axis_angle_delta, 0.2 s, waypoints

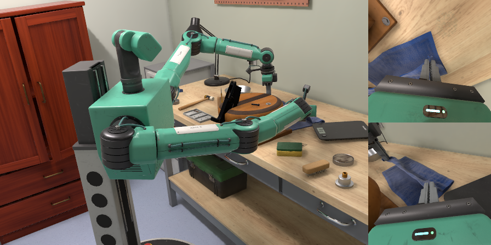R 676 407 893, 16 89 -42, 98 -18 0, 3. L 527 641 894, 3 1 -100, 9 100 1, 4. Camera 521 -1220 1536, -22 90 -38, 98 19 -11

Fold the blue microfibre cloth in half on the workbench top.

right position: -0.8 -0.9 -0.8; rotation: -0.56 0.11 0.82 5.8; gripper: 0.3
left position: -1.4 -1.0 -0.8; rotation: -0.09 0.71 0.70 1.9; gripper: 0.4
